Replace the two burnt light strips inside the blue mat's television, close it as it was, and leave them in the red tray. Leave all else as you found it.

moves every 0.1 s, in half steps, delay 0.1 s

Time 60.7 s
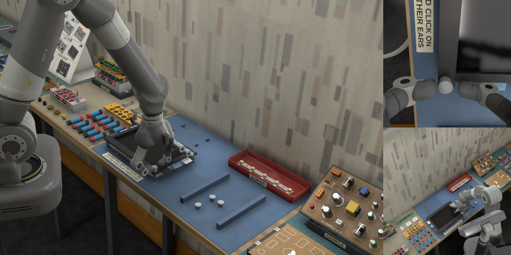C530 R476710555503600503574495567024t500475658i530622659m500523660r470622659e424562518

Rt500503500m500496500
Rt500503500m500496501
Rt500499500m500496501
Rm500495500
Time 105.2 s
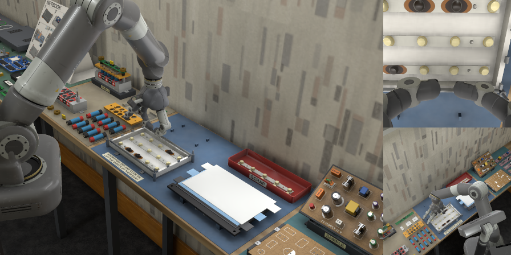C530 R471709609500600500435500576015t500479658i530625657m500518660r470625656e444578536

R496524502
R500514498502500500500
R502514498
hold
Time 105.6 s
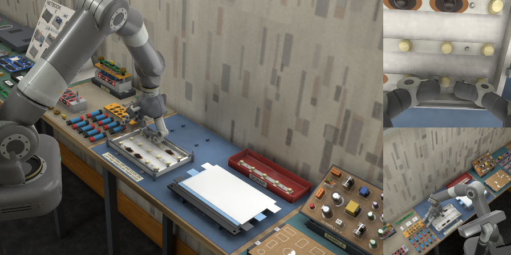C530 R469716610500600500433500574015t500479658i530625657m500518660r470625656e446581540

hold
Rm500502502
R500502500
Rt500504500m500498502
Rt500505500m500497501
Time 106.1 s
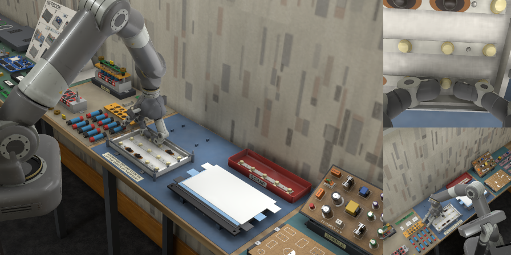C530 R469717610500600501433499574014t500479658i530625657m500517659r470625656e447582540

Rm500496501
Rt500504500m500496501
Rt500499500m500496501
Rt500500499m500499500r500499501
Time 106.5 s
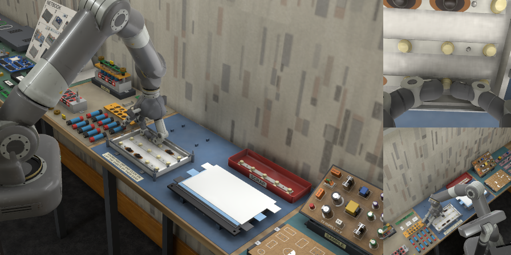C530 R469717610500600501433499574007t500483658i530625657m500513660r470625656e447582540

Rt500503497i500497503m500495497r500496504
Rt500507496i500493506m500492495r500493506
Rt500508496i500493506m500490494r500493506
Rt500509496i500492506m500489494r500492506
R500500500i500492506r500492506
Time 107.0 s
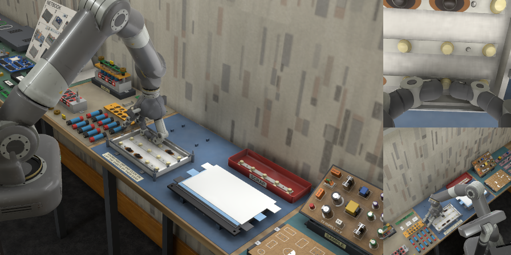C530 R469717610500600501433499574006t500483658i530619662m500512659r470619662e447582540

R500488500i500492506r500492506
R500476500i500492505m500488493r500492505
R500470500i500492505r500492505
R500470500i500493504r500493505
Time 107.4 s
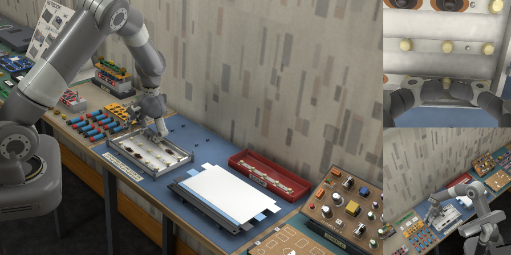C530 R469714610500600501433499574006t500483659i530608670m500513660r470609669e445580538

R500482500i500493504r500492504
Ri500494503r500495503
Ri500495503r500500499
Ri500496502r500498501
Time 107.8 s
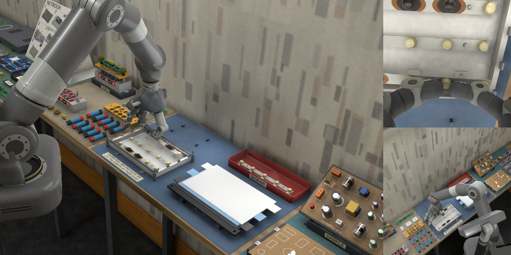C530 R469711610500600501433499574006t500483659i530601674m500513660r470601674e444579538

Rt500507495i500496502m500490494
R500496500t500506496i500498501m500492496r500495502
R502488498t500505497i500498501m500493497r500497501
R518468492m500494497r500498501
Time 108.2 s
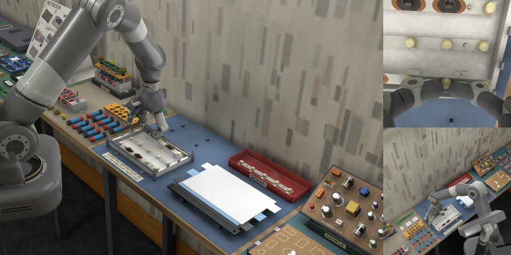C530 R469711610500600501433499574006t500483659i530597676m500513660r470599675e444579538

R538452486t500504497i500499500m500495497r500497501
R566462474m500495498r500498501
R588480467m500496498r500500499
R600494461t500503498i500502499r500503498
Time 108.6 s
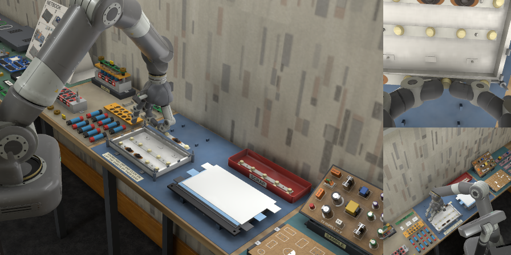C530 R477702607500600501433499574006t500483658i530596676m500513660r470595676e444576533

R602500461i500504498r500505498
R602500461i500505497r500505498
R602500461i500505497r500504498
R602500459i500504498r500503498
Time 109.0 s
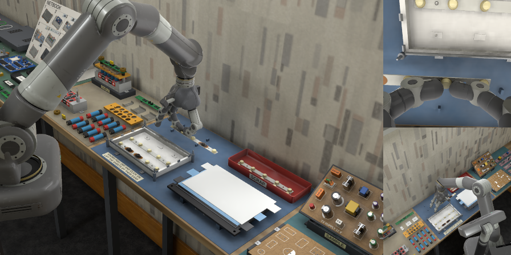C530 R503702597499600501433499574006t500483658i530600674m500513660r470600674e454583528

R604500459
R604500461i500502499r500502499
R602500461r500502499
R602502459i500501499
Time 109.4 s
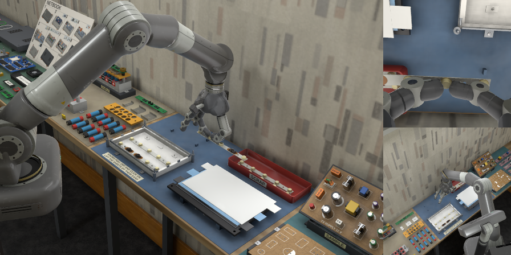C530 R526702589499600501433499574006t500483658i530603672m500513660r470603672e464592525

R602502461
R602502461
R598504463
R582512469
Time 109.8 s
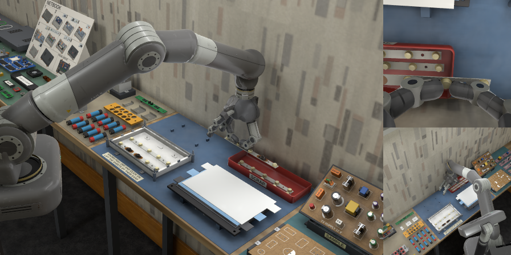C530 R546702581499600501433499574006t500483658i530604671m500513660r470604672e471602525

R562522478
R532526490
R510524496
R500514500
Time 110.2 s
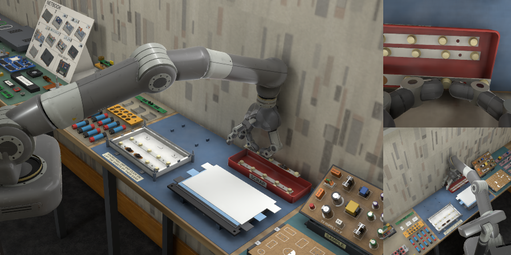C530 R560706576499600501433499574006t500483658i530604671m500513660r470604672e477615527

hold
hold
hold
R502516502
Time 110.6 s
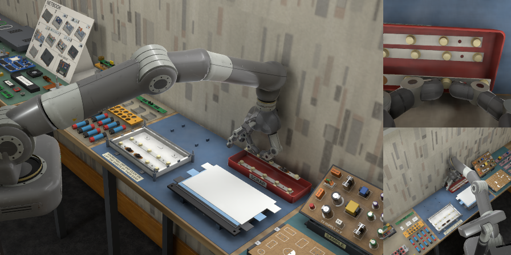C530 R560708576500600501433499574006t500483658i530604671m500513660r470604672e477615527

R504532506
R504540508500498500500
R504538506
R504536504
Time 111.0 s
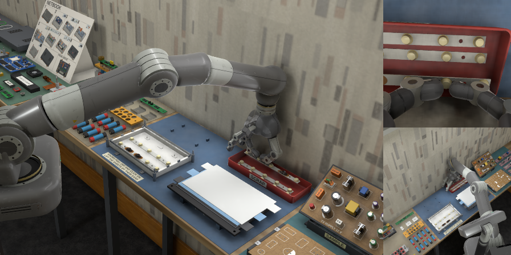C530 R560713577500600501433499574006t500483658i530604671m500513660r470604672e478619529

R502530504
R502520504
R502512504
hold
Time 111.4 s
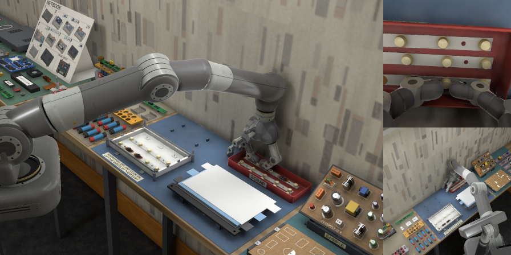C530 R561717577500600501432500574006t500483658i530604671m500513660r470604672e479622529

hold
Rt500501499i500501500m500498499
Rt500499500i500499500m500499500
Rt500498500i500499500m500502500
Rt500497500m500503500
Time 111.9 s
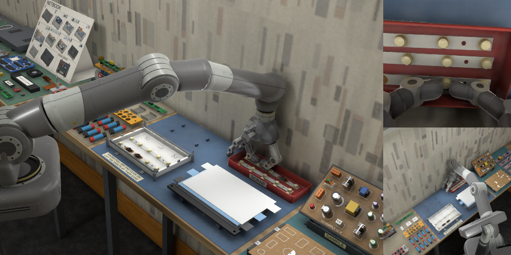C530 R561717577500600501432500574007t500482658i530603672m500513660r470604672e479622529

Rt500496500i500505498m500506500r500504498
Rt500497500i500513493r500512492
Ri500516490r500514490
Ri500513490r500514490
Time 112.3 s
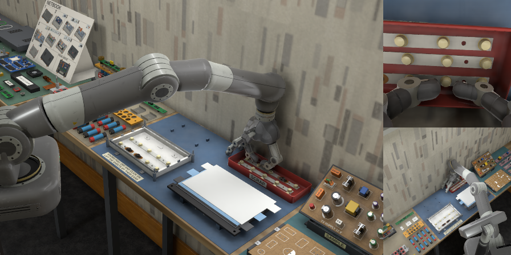C530 R561717577500600501432500574015t500479658i530612667m500518660r470611668e479622529

R500504504i500509493r500509493
R500498504i500506495r500506495
R502476504r500504497
R502446504
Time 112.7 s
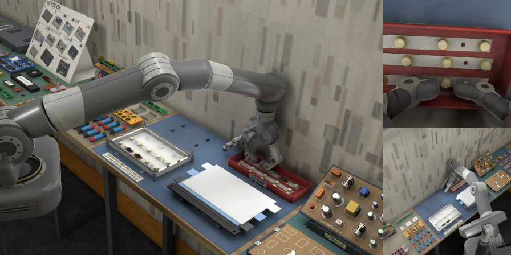C530 R560717576499600500432499574016t500479658i530624658m500518660r470622659e479621529

R500424502t500501500
R500508502500500502500
hold
hold
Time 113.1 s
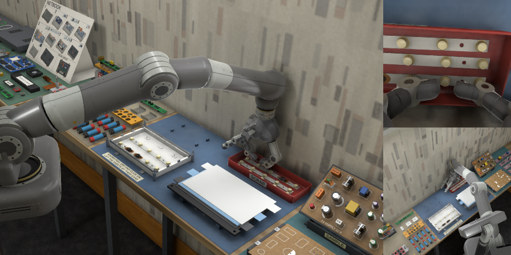C530 R560716576499600500432499573016t500479658i530624657m500519660r470625657e478620529

hold
hold
R492500492498500500500
R482494482
R478482478500502498500
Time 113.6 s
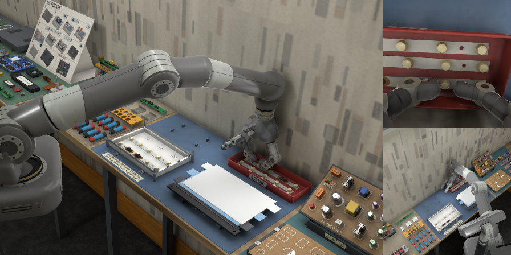C530 R558716574499600499432500573016t500480658i530624657m500519660r470625657e478616527

R478482480
R488492488
hold
hold
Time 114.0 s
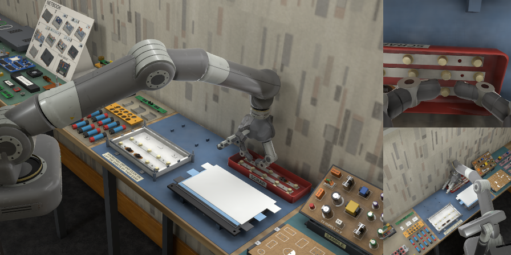C530 R555713572500600500433500574016t500480658i530624657m500519660r470625657e476611524

hold
R500520498
R500538498
R500536500
R500520502
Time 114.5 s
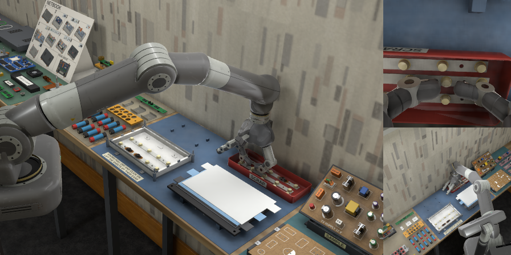C530 R555718571499600499433500574016t500480658i530624657m500519660r470625657e477613524

R500508500
Rt500499500
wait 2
Rt500505500m500496500
hold
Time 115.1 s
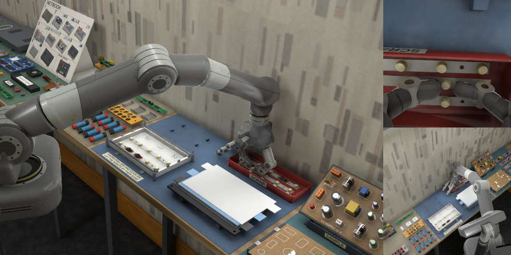C530 R555719572500600500433500574015t500480657i530624657m500518660r470625657e477614524

hold
Rt500499500m500496500
Rm500496500
Rm500496500
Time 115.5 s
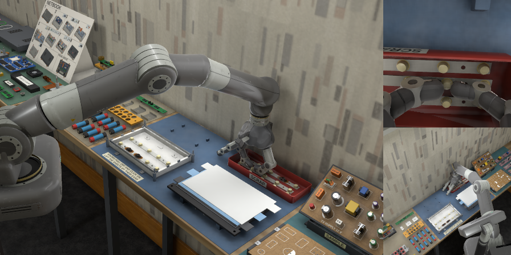C530 R555719571500600499433501574007t500483657i530624657m500514660r470625657e477614524

Rt500501500m500499500
Rt500503499i500497503m500499499r500496503
Ri500494505r500494505
Rt500503499i500492506m500498499r500493506
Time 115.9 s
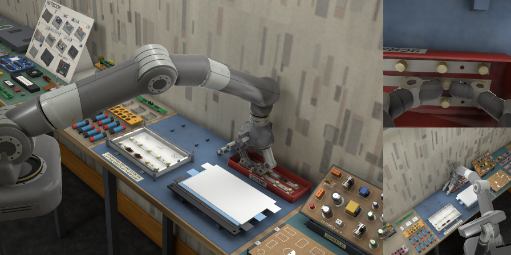C530 R555719572500600500433500574007t500483657i530622660m500513660r470621660e477614524

R498498500i500493505m500497499r500492506
R498486500i500492506r500492506
R500474500i500492505r500495503
R500468500i500492505r500495503
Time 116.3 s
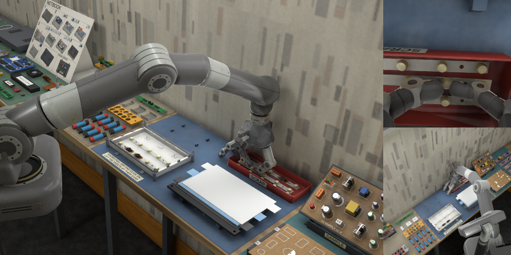C530 R555718572499600499433500574007t500483657i530614666m500513660r470613666e477613524

R500476500r500495503
R500488500i500497502m500496498r500494504
hold
R500500500
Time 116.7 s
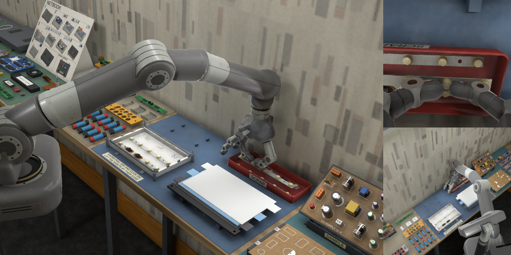C530 R555713572499600500433500574007t500483657i530607670m500513660r470607670e476611524

hold
R500498500
R500494500
R492478502
R480454508
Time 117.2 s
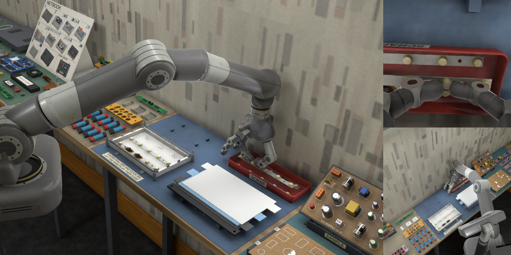C530 R555713572499600500433500574007t500483657i530606671m500513660r470605671e476611524

R456448520
R428462532
R410482541500502500500
R404492545
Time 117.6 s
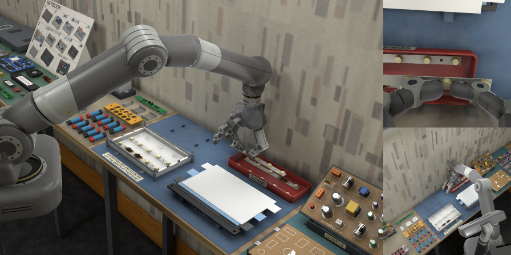C530 R546704576500600500433500574007t500483657i530606671m500513660r470605671e470600523

R400498545
R400500545
R400500547
R400498547
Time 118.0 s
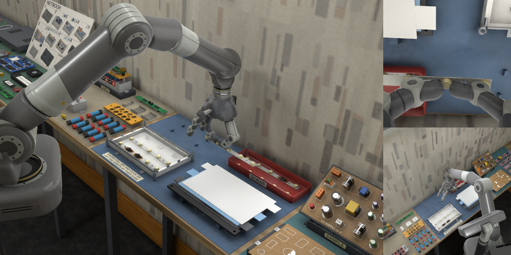C530 R524703586500600500434500575007t500483657i530606671m500513660r470605671e460588525

R400500545
R402500543
R400498545
R400498545
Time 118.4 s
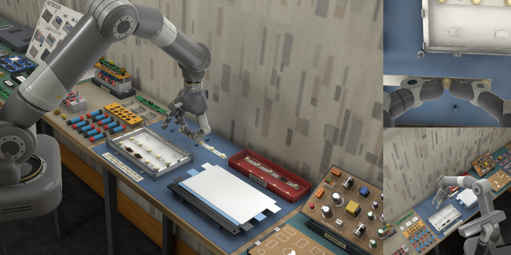C530 R501703596500600500434500575007t500483657i530606671m500513660r470605671e451581529

R402502545
R404506543
R416520539
R436540528
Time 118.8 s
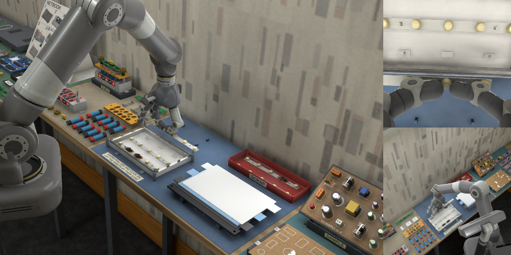C530 R477704607500600500434500575007t500483657i530606671m500513660r470605671e442576536

R460548518500502502500
R484538508
R498522500
R502508498
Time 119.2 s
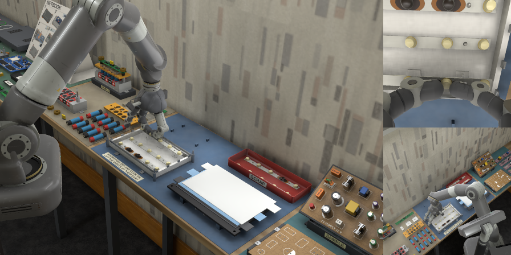C530 R469712610499600499434500575007t500483657i530606671m500513660r470605671e444579540

hold
hold
R500510498
R500522498
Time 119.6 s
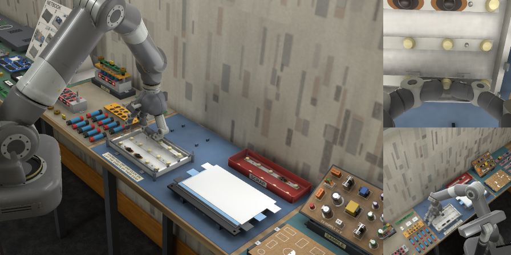C530 R470714610499600500434500575007t500483657i530606671m500513660r470605671e444580540

R500524500500498500500
R500518500
R500510498
hold
